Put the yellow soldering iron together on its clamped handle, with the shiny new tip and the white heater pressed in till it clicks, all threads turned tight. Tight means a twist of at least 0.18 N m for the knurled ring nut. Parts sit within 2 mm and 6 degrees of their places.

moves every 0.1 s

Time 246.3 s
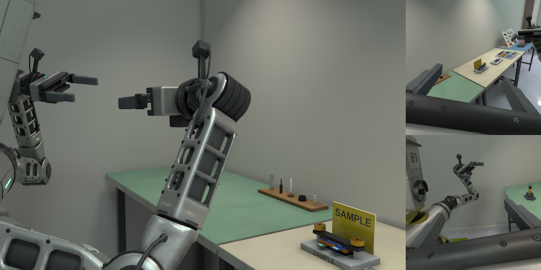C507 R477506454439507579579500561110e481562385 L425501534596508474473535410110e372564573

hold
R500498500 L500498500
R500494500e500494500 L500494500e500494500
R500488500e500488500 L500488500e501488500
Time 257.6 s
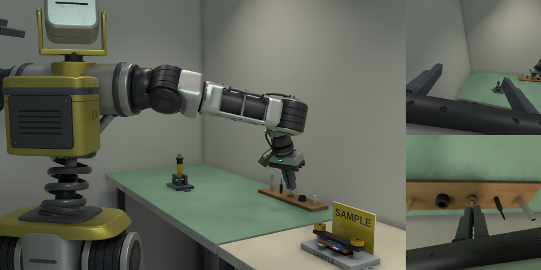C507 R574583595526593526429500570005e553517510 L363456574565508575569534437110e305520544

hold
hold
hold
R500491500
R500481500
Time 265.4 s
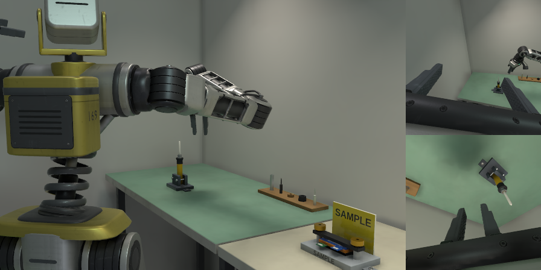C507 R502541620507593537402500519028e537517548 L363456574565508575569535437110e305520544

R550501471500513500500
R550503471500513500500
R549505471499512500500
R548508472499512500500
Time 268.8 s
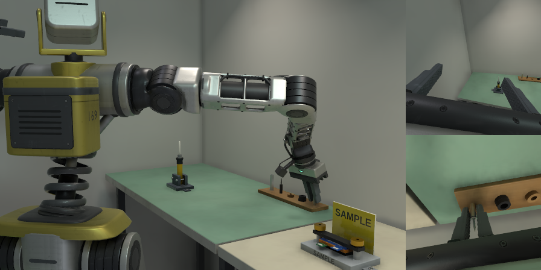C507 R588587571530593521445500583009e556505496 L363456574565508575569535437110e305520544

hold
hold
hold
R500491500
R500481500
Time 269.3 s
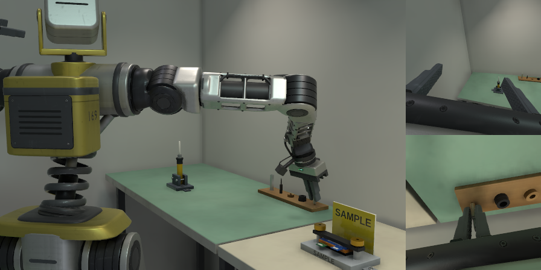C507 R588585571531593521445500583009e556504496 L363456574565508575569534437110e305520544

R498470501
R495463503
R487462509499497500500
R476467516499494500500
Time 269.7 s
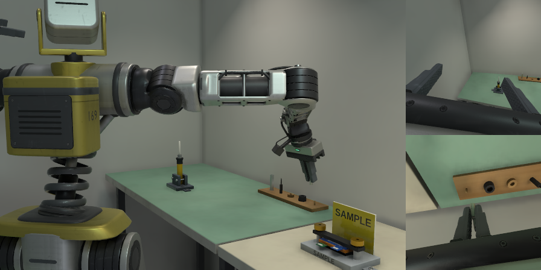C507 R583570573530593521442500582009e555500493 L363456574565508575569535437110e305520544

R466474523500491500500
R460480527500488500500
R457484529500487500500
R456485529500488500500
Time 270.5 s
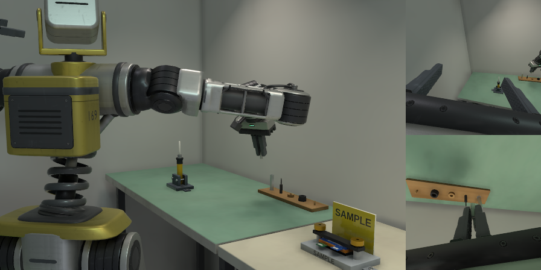C507 R547554596521593530418501557009e555511509 L363456574565508575569535437110e305520544

R456484529500488501500e492512537
R456485529500488500500
R456485529500487500500
R455487529501486500500
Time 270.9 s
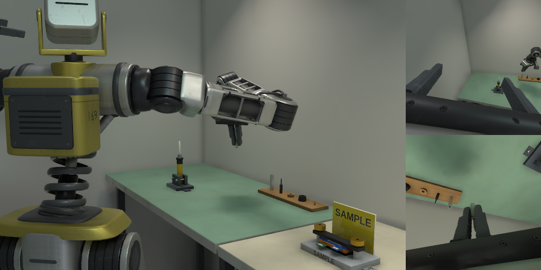C507 R528548609515593533409500541009e550516526 L363456574565508575569534437110e305520544

R454489530501486500500
R454490530500486500500
R454492530500488500500
R454495529500489500500
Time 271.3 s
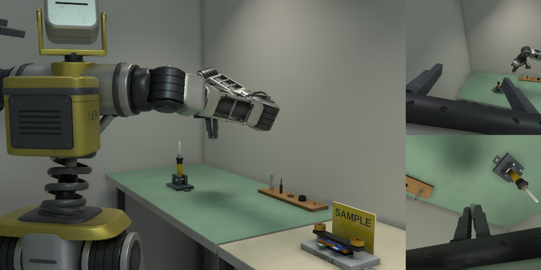C507 R508544621509593535403500523009e541517542 L363456574565508576569535437110e305520544

R454497529501490500500
R454499529501489501500
R455501529500489501500
R457502528500489500500
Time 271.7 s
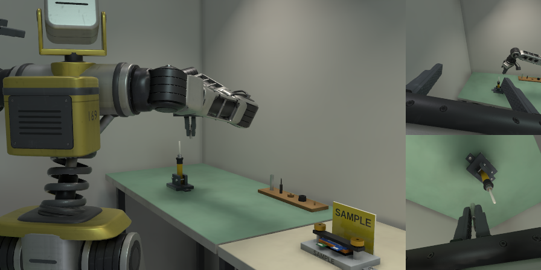C507 R488544633502593536400500507009e528517556 L363456574565508576569535437110e305520544

R466502522501491500500
R477501514501494500500
R490501507500497500500
R497500502
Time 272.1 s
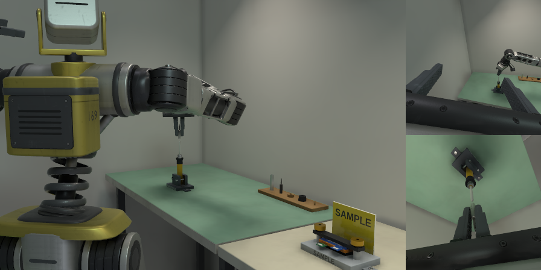C507 R480544638500593536400500499009e520515563 L363456574565508575569535437110e305520544

hold
hold
R500503500
R500505499
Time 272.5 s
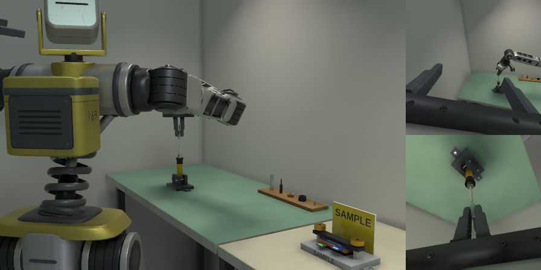C507 R480545638500593536400500499009e520516563 L363456574565508575569534437110e305520544

R500506499
R500507500
R500510500
R500512500
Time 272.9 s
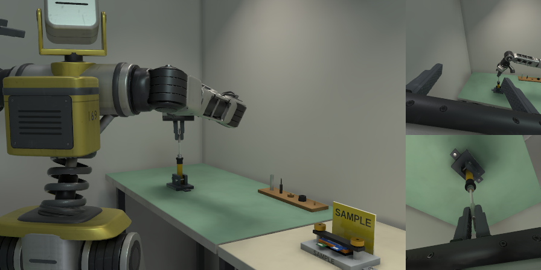C507 R480548638500593536400500499009e520517562 L363456574565508575569534437110e305520544

R500513500
R500512500
R500510500
R500507500e499507498
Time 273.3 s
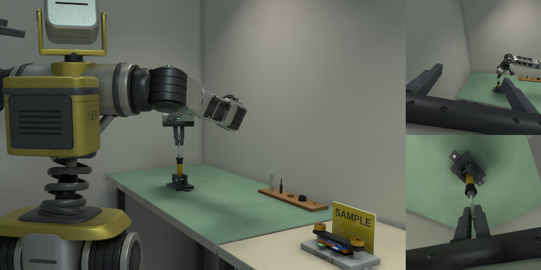C507 R480553638500593536400500499009e521519561 L363456574565508575569534437110e305520544

R500504500
hold
hold
R500501500500500500521
hold
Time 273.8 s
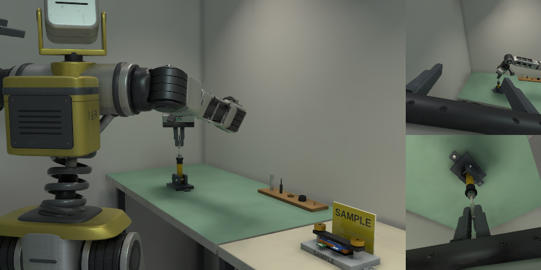C507 R480553638500593537400500499009e520521561 L363456574565508575569535437110e305520544

hold
hold
R500494498
R500482494
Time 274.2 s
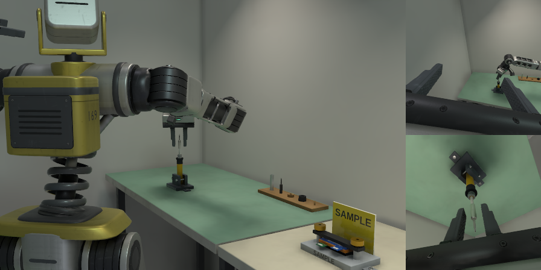C507 R480553638500593537400500499030e520520561 L363456574565508575569534437110e305520544

R502468489
R504456485
R517461484500503500500
R537479485500508500500
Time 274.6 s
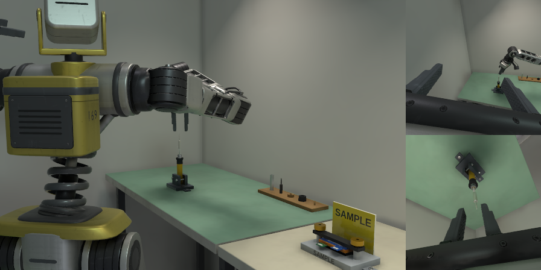C507 R481539633500593537400500499030e525514560 L363456574565508575569535437110e305520544

R552499487500511500500
R556510489500511500500e526506474
R554516490500511500500e523509473
R553521490500511500500
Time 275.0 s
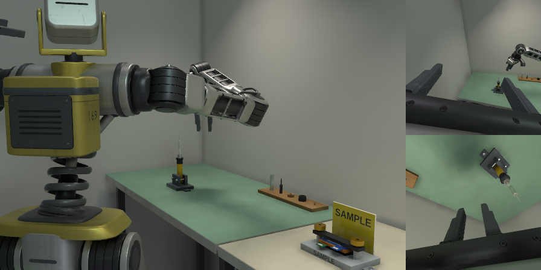C507 R505540627506593537401500517030e536515549 L363456574565508575569534437110e305520544

R552525490500512500500
R551527489500512499500
R549529490500512499500
R549530490501511500500
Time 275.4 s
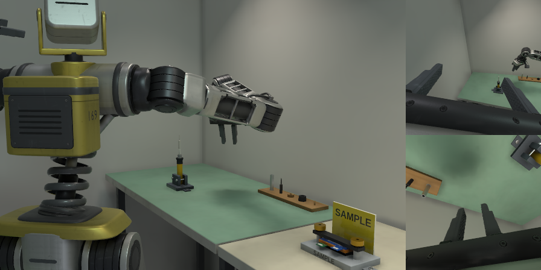C507 R527551623513593535406500534030e543518538 L363456574565508575569535437110e305520544

R548530490501511500500
R548530490500511500500
R547530490500510499500
R548530490500510499500
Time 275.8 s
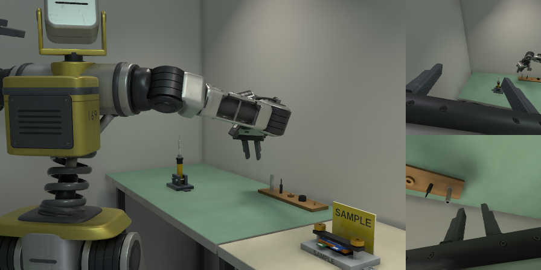C507 R548564619518593533412500548030e547520530 L363456574565508575569534437110e305520544

R541526491500509500500
R531519493500507500500
R518511496501504500500
hold
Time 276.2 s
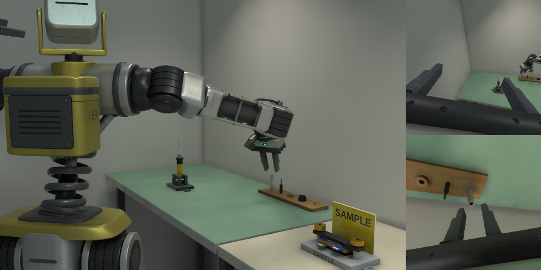C507 R562573617522592532418500557030e548521527 L363456574565508575569534437110e305520544

R501501500
hold
hold
R499508501
R499516501
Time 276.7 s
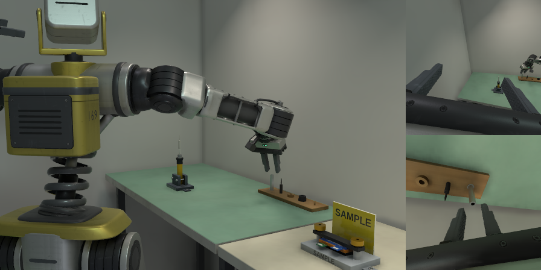C507 R562574617522592532418500557030e548522527 L363456574565508575569535437110e305520544

R500521500
R500520501
R500517500
R500512500
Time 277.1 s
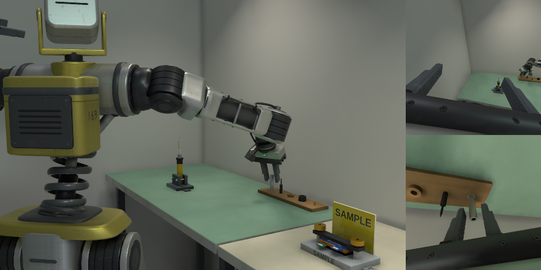C507 R562582617522592532418500557030e546524528 L363456574565508575569535437110e305520544

R500507500
hold
hold
R499499500500500500471
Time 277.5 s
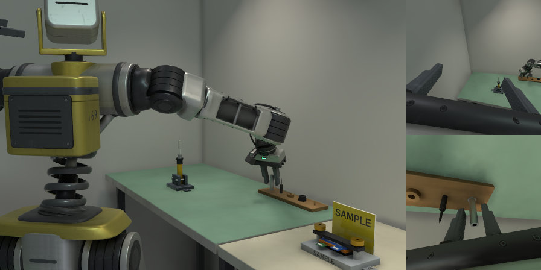C507 R562584617522592532418500557030e546525528 L363456574565508575569535437110e305520544

hold
hold
R500500500
hold
hold
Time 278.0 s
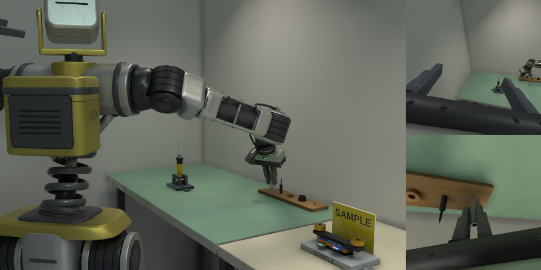C507 R562584617522592532418500557012e546525528 L363456574565508575569534437110e305520544

R500492500
R500482500
R499470501
R496464501
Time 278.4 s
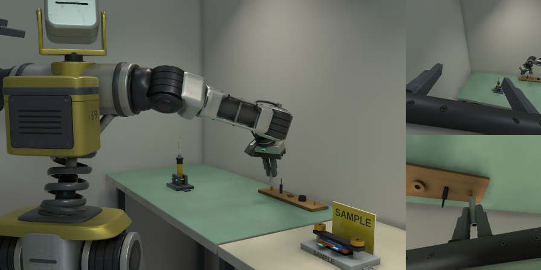C507 R561575617522592532418500557012e547523528 L363456574565508575569535437110e305520544

R487460504500498500500
R476460507499495500500
R466465510499492500500
R458471512500490500500
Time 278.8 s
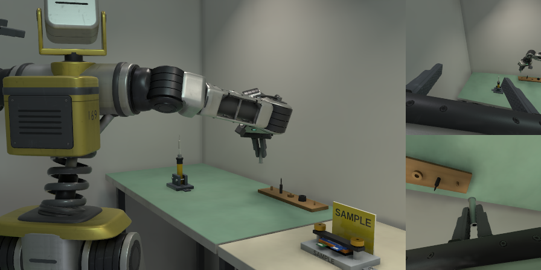C507 R550559620519592533413500550012e547518530 L363456574565508575569534437110e305520544

R455474513500490500500
R455474513500490500500e490500520
R455474512500490500500
R455475512500490500500
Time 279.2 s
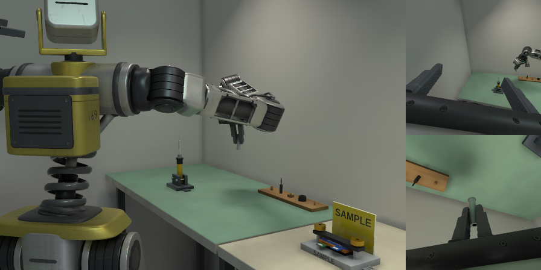C507 R533549625515592536408500538012e544518538 L363456574565508575569534437110e305520544

R454476513500489500500
R453478514500488500500
R452480514500488500500
R452483513500488500500
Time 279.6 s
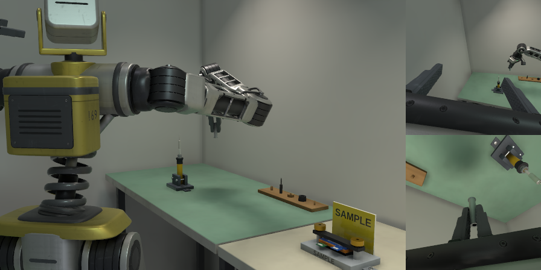C507 R513540630509592538402500522012e537515548 L363456574565508575569535437110e305520544

R451487513500489501500
R450490514500491501500
R450494514500491500500
R452498513500491500500
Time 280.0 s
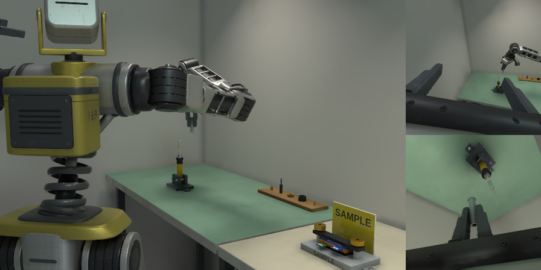C507 R489535636502592538400500505012e527512559 L363456574565508575569534437110e305520544

R463500510501493500500e478502516
R475501507501495500500
R488501504
hold
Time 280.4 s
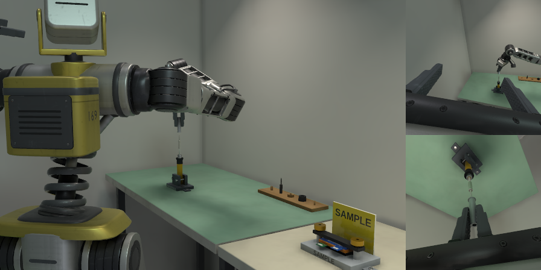C507 R479536639500592539400500499012e519512564 L363456574565508575569534437110e305520544

hold
hold
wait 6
R500504499
R500509499
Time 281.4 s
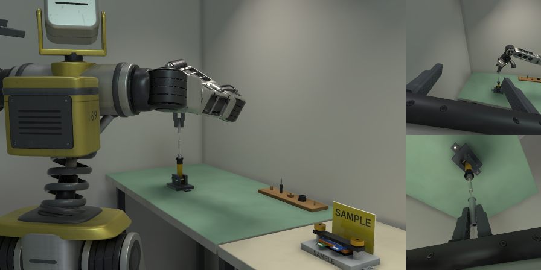C507 R480537638500592539400500499012e520513564 L363456574565508575569534437110e305520544

R500512499
R500513500
R500511500
R500508500
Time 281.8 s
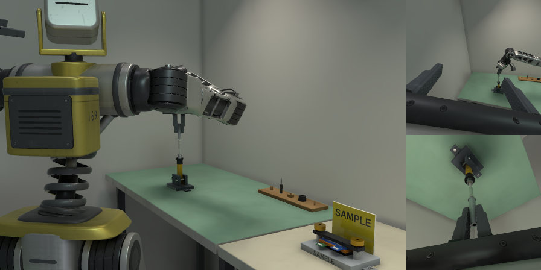C507 R480542638500592539400500499012e520515563 L363456574565508575569534437110e305520544

R500505500
R500504500
R500504500
R500504500
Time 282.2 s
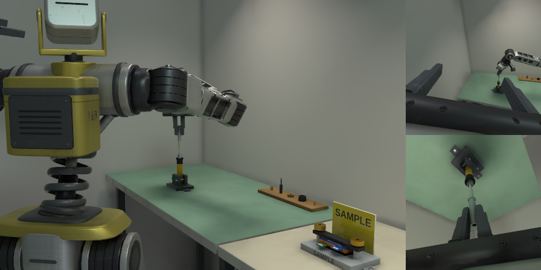C507 R480544638500592539400500499012e520516562 L363456574565508575569534437110e305520544

hold
hold
hold
R500506500
R500512500
